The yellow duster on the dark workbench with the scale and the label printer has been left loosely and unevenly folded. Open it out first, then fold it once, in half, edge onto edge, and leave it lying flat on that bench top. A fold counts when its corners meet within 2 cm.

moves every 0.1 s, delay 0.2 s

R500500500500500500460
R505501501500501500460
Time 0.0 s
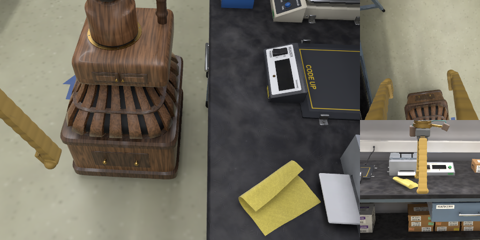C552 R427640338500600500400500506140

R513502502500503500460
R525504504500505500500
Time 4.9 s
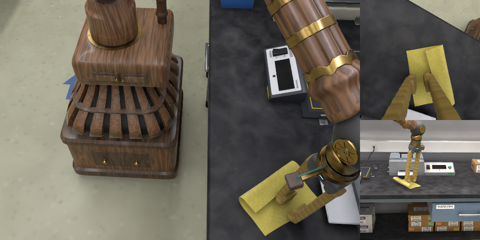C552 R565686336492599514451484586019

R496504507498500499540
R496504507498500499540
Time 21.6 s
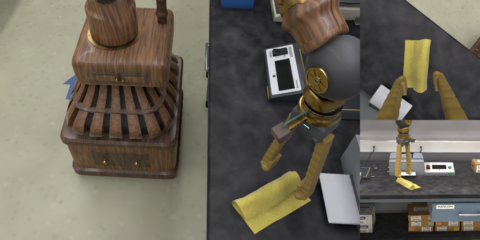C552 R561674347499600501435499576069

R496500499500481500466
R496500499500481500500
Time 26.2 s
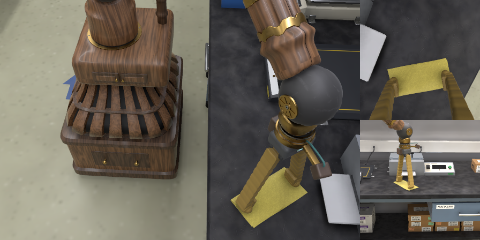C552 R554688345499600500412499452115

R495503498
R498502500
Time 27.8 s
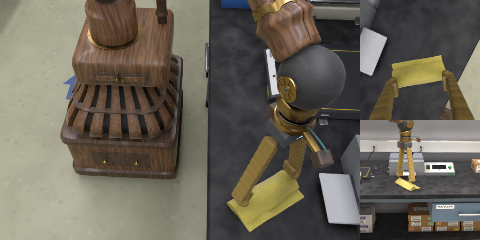C552 R551677344499600499413499452115

R498501504500499499460
R498501504501499500460
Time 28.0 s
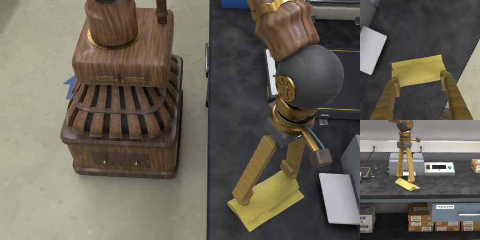C552 R550678345499600499413499451103

R498501503501499500460
R498501503500499500460
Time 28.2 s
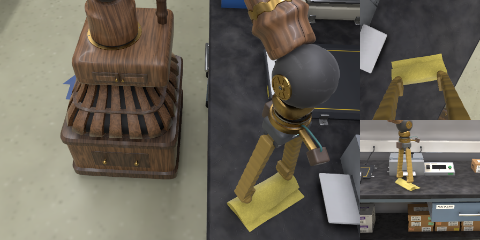C552 R550678345500600499413499451090

R498501503500500500460
R498500503500500500460
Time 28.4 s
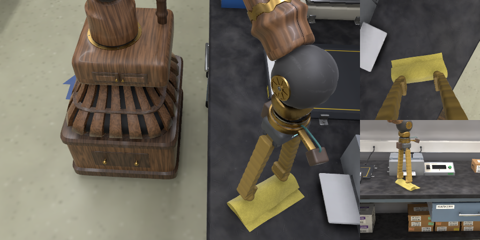C552 R550678346500600500414500450072

R498502503500499499460
R499508501501499498500
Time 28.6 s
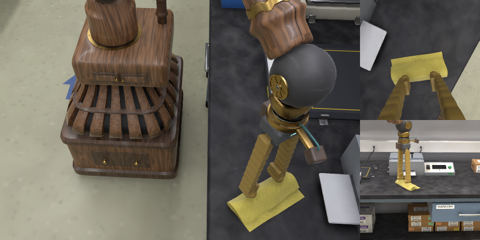C552 R549679347500600500414500450054

R500514500502500497500
R500516499502500497500
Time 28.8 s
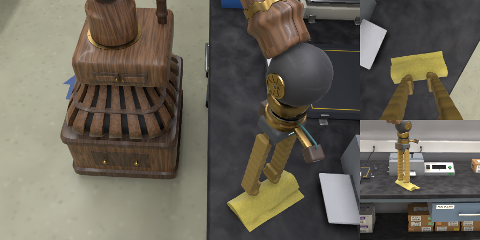C552 R549679347501600500414500449031

R501514499
R501512499501500499500
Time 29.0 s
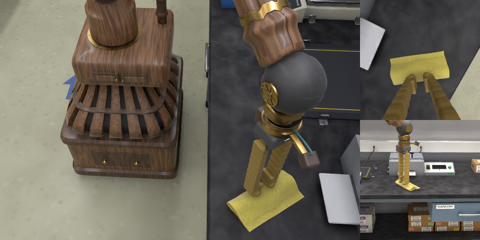C552 R549683347503600502414503449014

R502509499500500499523
R503505500500500500500
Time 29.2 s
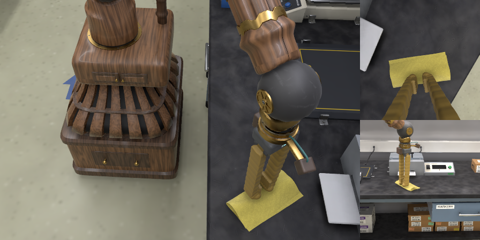C552 R549686347504600502414504449014

R505504503499500501535
R506504504
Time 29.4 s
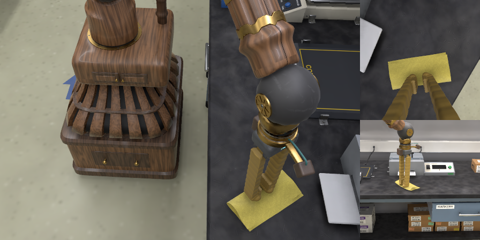C552 R549687347504600502414505449014

R506503504500500501540
R506504504500500501540
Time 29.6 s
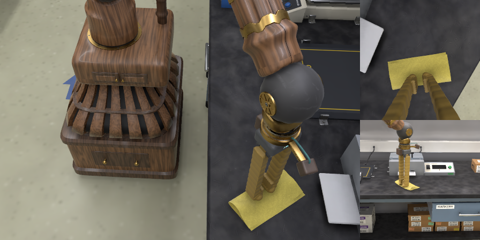C552 R551687347503600501414503449014

R506504504500500500537
R505504504500500500500
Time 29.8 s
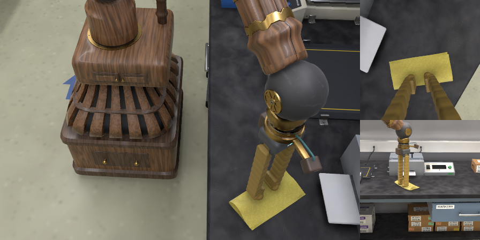C552 R552687348502600501414502449026

R505504503500500500535
R503504502500500502500
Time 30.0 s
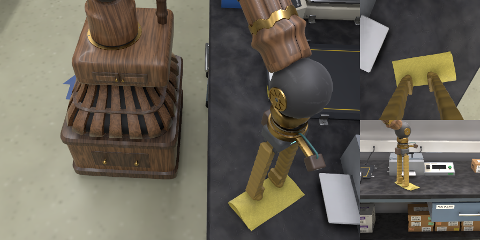C552 R553687349502600501414502449044

R501503501499500503531
R497503499499500502500
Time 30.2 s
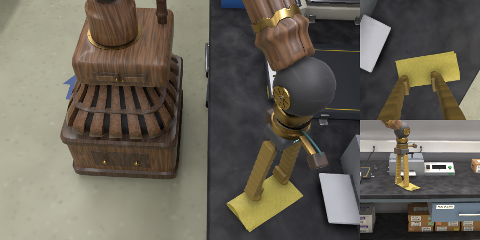C552 R554687349501600500414501449057

R493504497499500501527
R492504496500500500500
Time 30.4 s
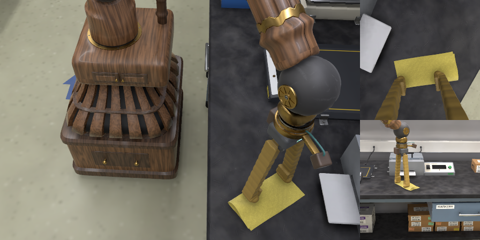C552 R554687349499600499414499449081

R492503496500500500522
R492503496
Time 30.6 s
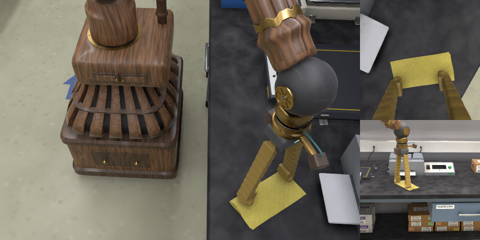C552 R553688348499600499414499449099

R493503496
R493503495
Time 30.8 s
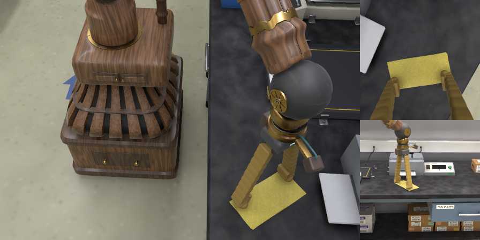C552 R551688348500600500414500449113

R493503495
R495503497
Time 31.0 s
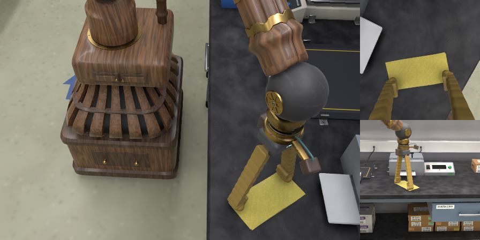C552 R550688347500600500414500449117

hold
R499497500
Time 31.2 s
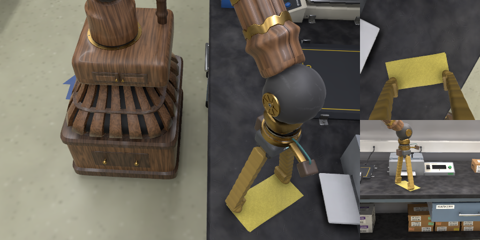C552 R549688346500600500414500449117

R499490500
R499481500
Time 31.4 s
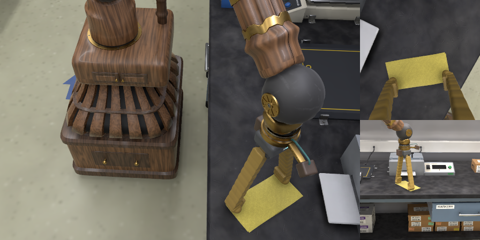C552 R548688346500600500414500449117

R499476500
R500478500
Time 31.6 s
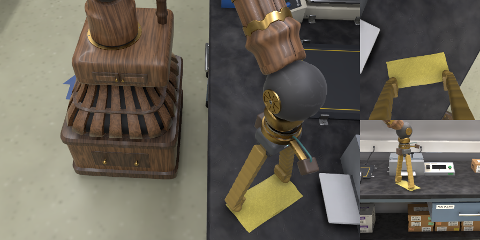C552 R548686346499600499414499449116

R500484500
R500491500
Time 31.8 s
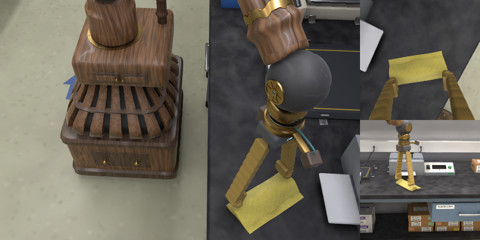C552 R548680346499600499414499449116

hold
hold
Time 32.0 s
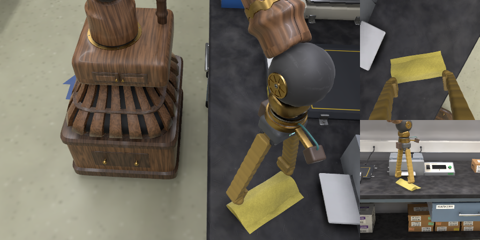C552 R548678346499600499414499449116

R500492500500500500523
R499483500
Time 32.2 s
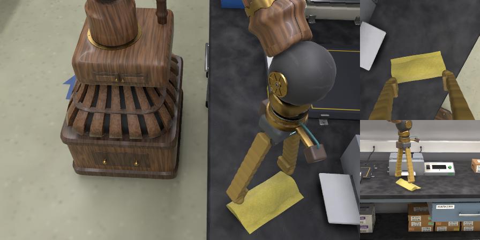C552 R548677346499600499414499449116

R499472502
R497465505
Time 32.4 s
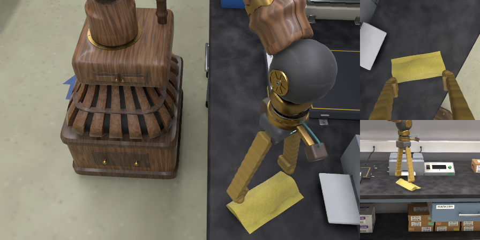C552 R548675346499600499414499449116

R492463514
R488465522
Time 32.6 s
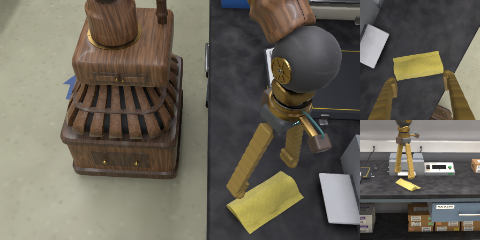C552 R548671346499600499414499449121

R486470527
R485474527
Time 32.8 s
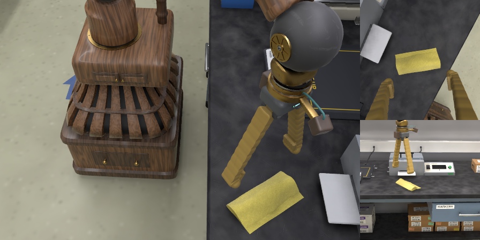C552 R546661350499600499414499449139

R488480521
R492486514
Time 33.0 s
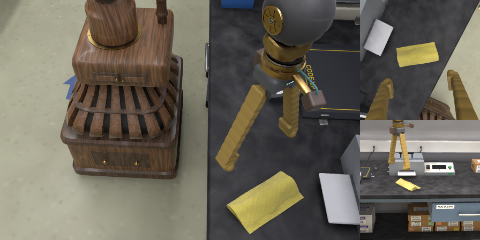C552 R544656354499600499414499449139

R496494508
hold
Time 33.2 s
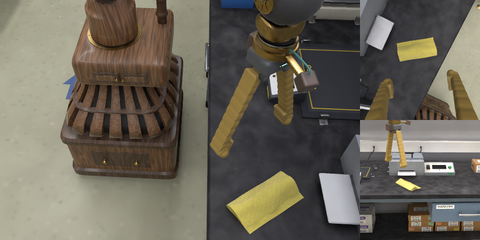C552 R540651360499600498414499449139

hold
hold
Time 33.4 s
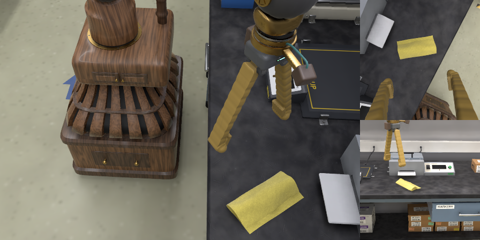C552 R540650361499600499414499449139

hold
hold
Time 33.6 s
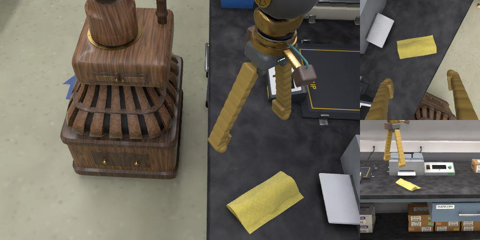C552 R540650361499600499414499449139

hold
hold
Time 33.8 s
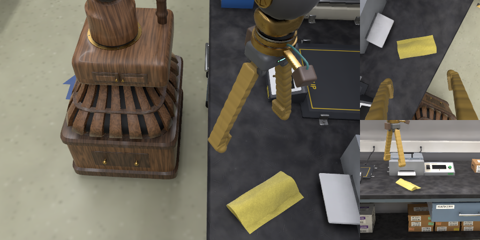C552 R540650361499600499414499449139

hold
hold
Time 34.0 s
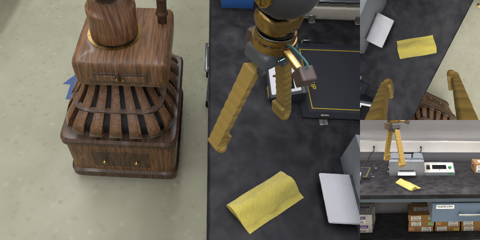C552 R540650361499600499414499449139

hold
hold
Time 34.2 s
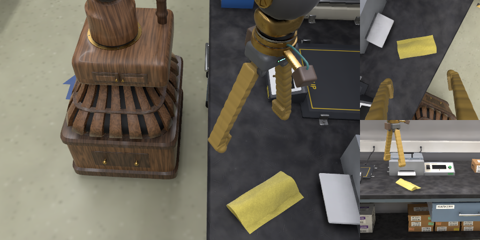C552 R540650361499600499414499449139

done
